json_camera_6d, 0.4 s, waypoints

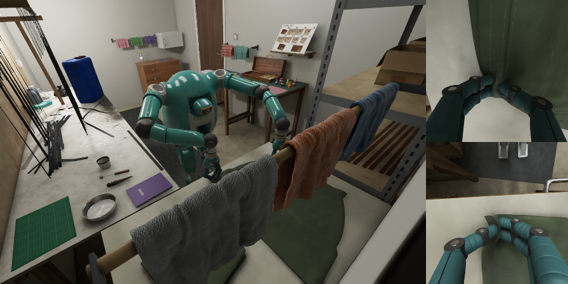R -3 192 1025, 5 84 54, 81 -34 47, 0, tips 0 -7 140, 12 10 143, -12 10 143. L 377 102 1122, 6 83 55, -81 36 -46, 10, tips 0 12 143, 12 -14 145, -12 -15 145. Base. Camera 1554, -5 -84 -54
{"right": {"position": [-0.003, 0.192, 1.025], "rotation": [-0.583, -0.413, 0.699, 0.811, -0.345, 0.473], "gripper": 0.000, "thumb": [0.000, -0.007, 0.140], "index": [0.012, 0.010, 0.143], "middle": [-0.012, 0.010, 0.143]}, "left": {"position": [0.377, 0.102, 1.122], "rotation": [0.582, 0.419, -0.697, -0.811, 0.363, -0.459], "gripper": 0.010, "thumb": [0.000, 0.012, 0.143], "index": [0.012, -0.014, 0.145], "middle": [-0.012, -0.015, 0.145]}, "base": [0.000, 0.000, 0.000]}

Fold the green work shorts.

{"right": {"position": [0.000, 0.190, 1.026], "rotation": [-0.583, -0.413, 0.700, 0.811, -0.345, 0.472], "gripper": 0.000, "thumb": [0.000, 0.004, 0.136], "index": [0.012, 0.000, 0.140], "middle": [-0.012, 0.000, 0.140]}, "left": {"position": [0.372, 0.105, 1.120], "rotation": [0.582, 0.419, -0.697, -0.811, 0.361, -0.460], "gripper": 0.000, "thumb": [0.000, -0.006, 0.135], "index": [0.012, 0.002, 0.140], "middle": [-0.012, 0.001, 0.139]}, "base": [0.000, 0.000, 0.000]}
